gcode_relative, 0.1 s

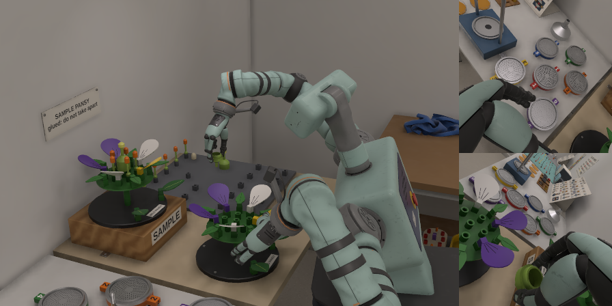R 516 -97 995, 0 0 -100, 44 90 0, 19, tips 13 17 104, 12 61 105, 6 37 57. L 330 352 1038, 36 -80 -48, -52 -60 62, 81, tips 13 10 103, 18 -89 104, 3 -89 105. Base. Camera 119 1372 1680, 22 -89 -41, -97 -23 -3

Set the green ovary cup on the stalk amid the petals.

T1 G91 G1 X-14.1 Y21.4 Z-2.3 A0.0 B0.1 C2.4 S3.8
T2 G91 G1 X-0.1 Y0.3 Z-0.1
